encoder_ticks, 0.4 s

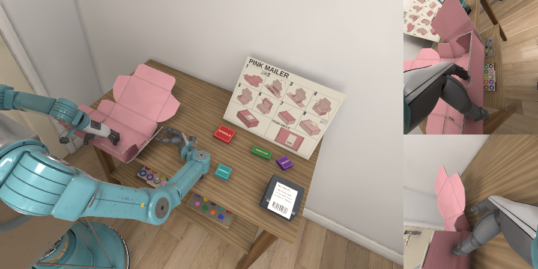R joints 31 25 -15 52 110 -69 13, 519 -179 54, -20 98 5, 86 20 -46, 96, tips 16 -8 123, 21 106 124, 4 106 125. L joints 48 23 -77 115 24 -81 29, 372 16 27, 3 24 -97, -64 75 17, 95, tips 16 7 123, 21 -100 126, 4 -106 125. Torso joints 321. Base. Camera -13 -574 841, 60 24 -76, 46 -88 8
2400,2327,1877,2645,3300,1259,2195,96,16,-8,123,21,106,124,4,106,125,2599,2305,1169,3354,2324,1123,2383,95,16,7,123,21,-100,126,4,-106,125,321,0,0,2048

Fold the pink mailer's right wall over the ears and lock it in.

2401,2299,1854,2685,3278,1261,2192,96,17,-7,124,21,106,124,4,106,125,2622,2329,1159,3335,2390,1174,2279,78,14,7,123,22,-88,128,4,-107,125,320,0,0,2048
